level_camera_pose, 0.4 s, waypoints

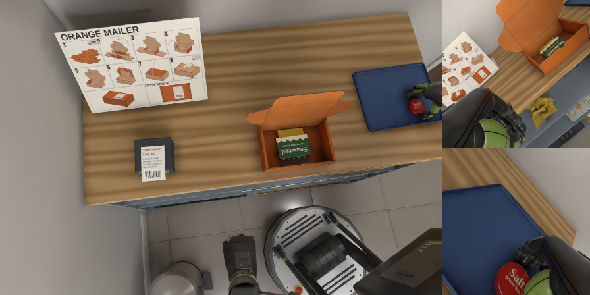R 718 1007 409, -2 100 1, -46 -1 89, 75, tips 15 2 124, 21 92 125, 4 92 125, -13 93 122, -27 90 109. L 67 823 -68, 0 100 1, 3 1 -100, 0, tips 15 -43 124, 21 -53 125, 4 -50 125, -13 -51 121, -28 -53 110. Base. Camera 1026, 1 97 24, 100 -1 0
R680752352498600501454499589075t500500500i500500500m500500500r500500500l500500500 L517706233500600501503501400000t500500500i500500500m500500500r500500500l500500500 B500500500

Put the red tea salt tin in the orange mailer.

R680752352498600500454499589051t501520500i500490501m500494500r500495500l499500500 Lt501496499i500502499m500501500
